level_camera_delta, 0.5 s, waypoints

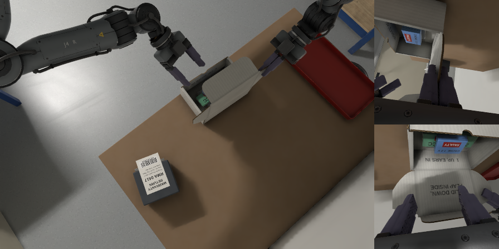R 20 753 348, 64 62 -46, 57 2 82, 70. L 246 774 363, -61 62 -49, 63 -1 -78, 6. Base. Camera 939, 0 97 24, 100 0 0

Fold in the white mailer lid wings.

R443503432504466500500 L500499500500500501494 B500500500
